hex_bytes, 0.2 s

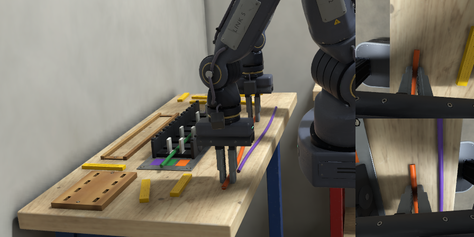R 184 409 1528, 1 100 0, 96 -1 -29, 9. L 70 409 1073, 0 100 0, -96 0 29, 9. Base. Camera 421, -2 25 97, 100 8 0

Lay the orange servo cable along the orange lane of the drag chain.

8047FB790800800800FEF7FC80E7958067FC7FFFFF800800800
